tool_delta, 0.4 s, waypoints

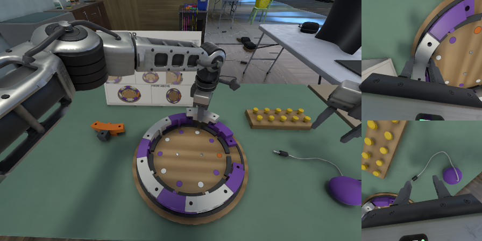R 400 284 227, 0 100 0, 70 0 -72, 54. L 79 357 369, 1 100 2, -35 2 -94, 35. Base. Head 2 47. Camera 418, 0 73 68, 100 0 0

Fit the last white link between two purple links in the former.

R500500500 L500503511500500500465 B500500500 E500500
